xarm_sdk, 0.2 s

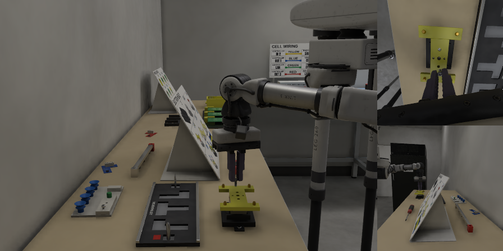R 582 43 104, 1 1 -100, 98 -19 1, 9. Base. Camera 1064 829 436, -40 -89 -21, -91 41 -2
arm.set_servo_cartesian([581.5, 42.8, 103.5, 179.6, -0.4, 79.2])
arm.set_gripper_position(73)
base.move(0.0, 0.0, 0.0)

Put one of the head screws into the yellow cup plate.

arm.set_servo_cartesian([577.9, 45.4, 93.5, 180.0, -0.4, 79.8])
arm.set_gripper_position(0)
base.move(-0.2, -0.2, 0.0)
